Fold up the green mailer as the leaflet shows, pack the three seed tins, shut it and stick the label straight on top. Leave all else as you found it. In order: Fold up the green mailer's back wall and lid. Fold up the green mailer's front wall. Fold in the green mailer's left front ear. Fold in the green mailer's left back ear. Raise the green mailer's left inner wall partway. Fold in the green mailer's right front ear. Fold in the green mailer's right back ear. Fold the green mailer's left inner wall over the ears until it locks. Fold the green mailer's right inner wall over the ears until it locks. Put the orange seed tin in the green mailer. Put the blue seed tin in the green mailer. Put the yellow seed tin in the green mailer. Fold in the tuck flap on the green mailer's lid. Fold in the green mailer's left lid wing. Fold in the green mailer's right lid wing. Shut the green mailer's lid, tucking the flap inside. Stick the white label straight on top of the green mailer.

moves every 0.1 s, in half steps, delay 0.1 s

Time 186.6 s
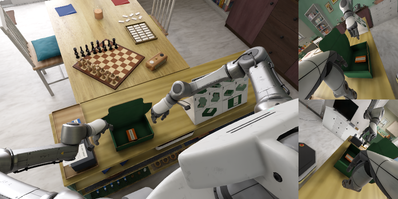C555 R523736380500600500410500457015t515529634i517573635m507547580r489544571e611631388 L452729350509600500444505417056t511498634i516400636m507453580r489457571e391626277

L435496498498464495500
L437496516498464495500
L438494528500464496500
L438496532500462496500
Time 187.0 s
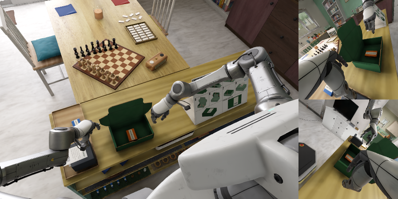C555 R523736379500600500410500457015t515529634i517573635m507547580r489544571e610631388 L438729351512599501468505405056t511498634i516400636m507453580r489457571e389628266

L439496535499462497500
L439496535499462497500
L442496539499464497500
L443500540500464496500
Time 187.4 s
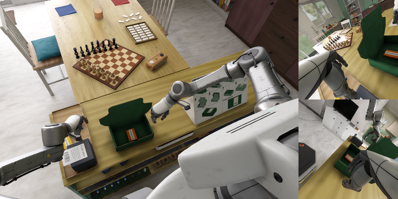C555 R523736380500600500410500457015t515529634i517573635m507547580r489544571e610631388 L425728358515599503495504400056t511498634i516400636m507453580r489457571e389630264

L445500540500462496500
L445500540497462496500
L445498540497464496500
L445498540499464497500e510508531
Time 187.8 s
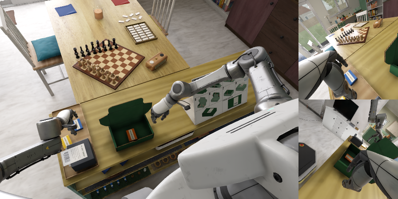C555 R523736379500600500410500457015t515529634i517573635m507547580r489544571e610631388 L413728367518598506522502402056t511498634i516400636m507453580r489457571e390632266

L449500538499464497500e510510529
L453498533499468497500e510508529
L469496523501478498500e509506524
L486498511e506506516
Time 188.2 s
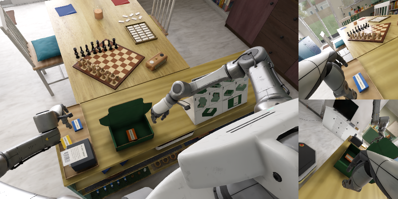C555 R523736380500600500410500457015t515529634i517573635m507547580r489544571e610631388 L402729375519598509545500411056t511498634i516400636m507453580r489457571e391633272

L497498501501496503500
L501498498
hold
hold
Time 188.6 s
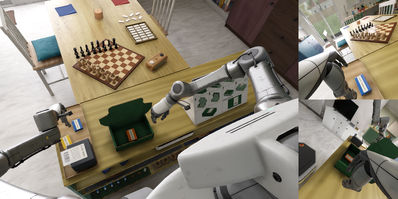C555 R523736380500600500410500457015t515529634i517573635m507547580r489544571e611631388 L401729376518598510547501412056t511498634i516400636m507453580r489457571e392634272

hold
hold
L503498499
L505498498
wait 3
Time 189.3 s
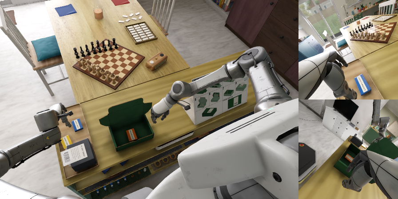C555 R523736380500600500410500457015t515529634i517573635m507547580r489544571e611631388 L401729376518598510547501412056t511498634i516400636m507453580r489457571e392634273

L512522503
L525548508498498499500
L532562511
L529560509
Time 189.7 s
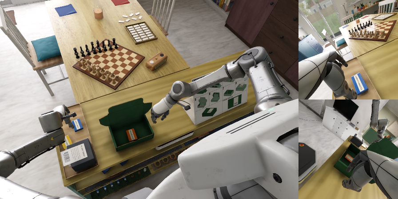C555 R523736379500600500410500457015t515529634i517573635m507547580r489544571e611631388 L404735377518598510548500412056t511498634i516400636m507453580r489457571e393639274

L520566505
L509570500
L502560496
L499540497e522534510
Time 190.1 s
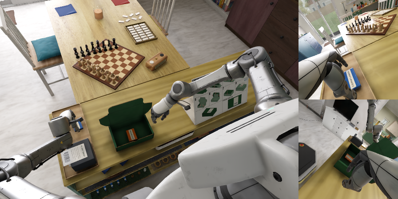C555 R523736380500600500410500457015t515529634i517573635m507547580r489544571e610631388 L407750378518598509548499412056t511498634i516400636m507453580r489457571e399651277

L499518497e513518510
Le506506505
L501498498
hold
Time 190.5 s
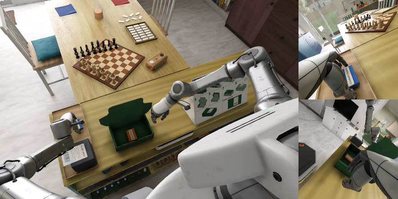C555 R523736380500600500410500457015t515529634i517573635m507547580r489544571e610631388 L407754378518598510548500412056t511498634i516400636m507453580r489457571e402655277

Lt500499500i500501500
Lt501496500i500504500
hold
Lt501496500i500504500
Lt501496500i500504500
Lt501496500i500504500
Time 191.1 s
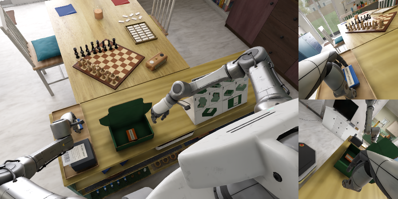C555 R523736380500600500410500457015t515529634i517573635m507547580r489544571e610631388 L407754378518598510548500412049t511494634i516404636m507453580r489457571e402655277

Lt501496500i500504500
Lt500501500i500499500
Lt500492500i500507500m500500499r500500499
Lt501484499i501516499m500500496r500500497
Lt501477498i502522498
Lt501478498m500500497r500500497
Lt501477498i501523498m500500497r500500497
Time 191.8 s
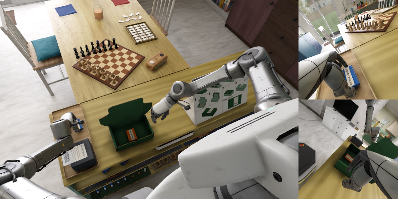C555 R523736380500600500410500457015t515529634i517573635m507547580r489544571e610631388 L407754378518598510548500412044t512490634i516408635m507452577r489457569e402655277

Lt501477498m500500497r500500497
Lt501477498i501523498m500500497r500500497
Lt501477498m500500497r500499497
L501494498t501477497m500500497r500499497
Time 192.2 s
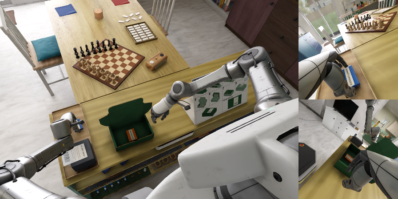C555 R523736380500600500410500457015t515529634i517573635m507547580r489544571e610631388 L407754378518598510548500412043t512490634i516408635m507452573r489457565e402655277

L501476498t501477497m500500497r500499497
L501454498t501477497m500500497
L503430499t501477497m500499497r500499498
L503418499t501477497e471434500
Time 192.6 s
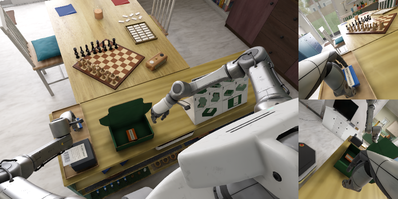C555 R523736380500600500410500457015t515529634i517573635m507547580r489544571e610631388 L407749378518598510548500412043t512490634i516408636m507452570r489456562e400652277

L503434499t501477497r500498499e480446506
L501466498t501477497e491470505
L501488498t500478497e499490506
L501496498t500478497e502498505
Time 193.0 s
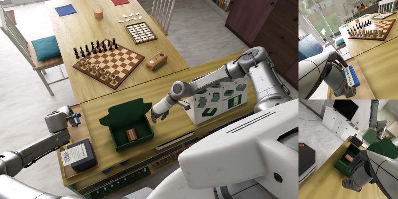C555 R523736379500600500410500457015t515529634i517573635m507547580r489544571e610631388 L407737378518598510548500412044t512490634i516408636m507451568r489454560e395642276

Lt500477497e502500505
Lt500477498
L502492496t500477498
L510466487t500477498
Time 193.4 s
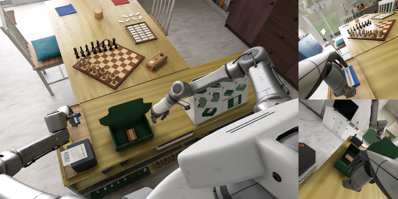C555 R523736380500600500410500457015t515529634i517573635m507547580r489544571e611631388 L407737378518598510548500412044t512490634i516408636m507451568r489453560e395642276

L524442474t500477497
L548452450500502500500t500477497e481470466
L568478426t500477497e486492456
L580496416501504498500t500477497e490508451
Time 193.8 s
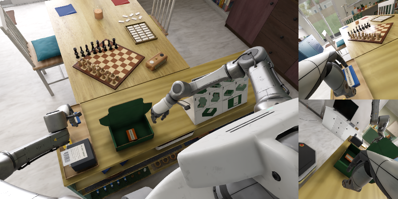C555 R523736380500600500410500457015t515529634i517573635m507547580r489544571e611631388 L412728373518598510548500412044t512490634i516408636m507451568r489453560e392636271

L582498417501504498500t500477497
L588502422498504499500t500477497
L594504434498504499500t500477497
L598506447t500477497e510530498
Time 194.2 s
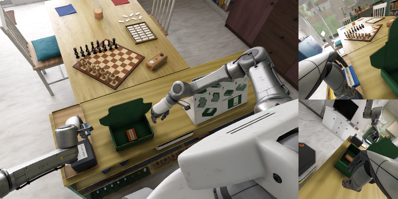C555 R523736379500600500410500457015t515529634i517573635m507547580r489544571e611631388 L429728356518598510546500411044t512490634i516408636m507451568r489453560e390639260

L601504464498504499500t500477497
L605504494498506499500t500477497
L607504527t500477497e536550568
L606502542500504500500t500477497e545548583
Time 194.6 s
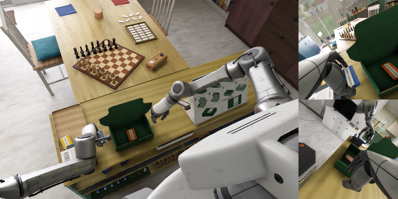C555 R523736379500600500410500457015t515529634i517573635m507547580r489544571e610631388 L449729349519598509544500410044t512490634i516408636m507451568r489453560e394647263

L605500544500504500500t500477497e550544586
L606502542500504500500t499477497e556544582
L606500542t499477497e561540582
L605500541500504500500t499477497e567538578
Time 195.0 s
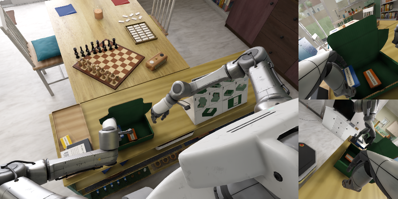C555 R523736380500600500410500457015t515529634i517573635m507547580r489544571e610631388 L471730359519598508541500409044t512490634i516408636m507451568r489453560e404657280

L605502541t499477497e570534576
L597514542t499477497e576534569
L587532541500502500500t499477497e577536557
L555556533t499477497e561536529
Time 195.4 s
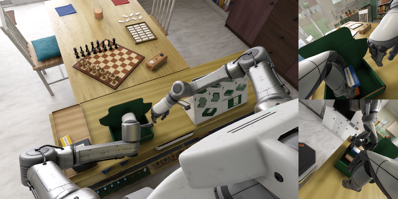C555 R523736380500600500410500457015t515529634i517573635m507547580r489544571e610631388 L493732368519598507540499408044t512490634i516408636m507451568r489453560e419665295

L521574521t499477497e544536505
L500578509503500499500t499477497e529536490
L494570499t499477497e522532486
L495552496t499477497e517524488
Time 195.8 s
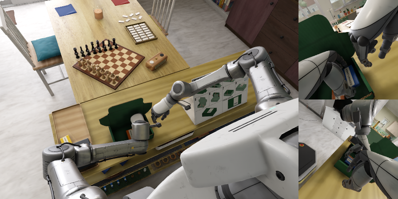C555 R523736380500600500410500457015t515529634i517573635m507547580r489544571e610631388 L501746373519598507539499408044t512490634i516408636m507451568r489453560e429672299

L497534496t499477497e511516492
L499516497t499477497i502523497
Lt499477497
Lt499477497
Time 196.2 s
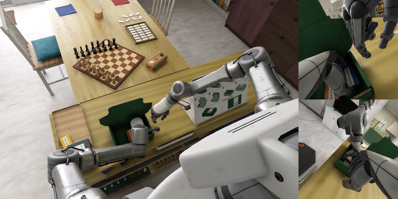C555 R523736380500600500410500457015t515529634i517573635m507547580r489544571e610631388 L500754373519598508539499408044t512490634i516408636m507451568r489453560e432676297

Lt499477497i502522498
Lt499477497
Lt499477497
L497498496t499477497
L496498498t499477497
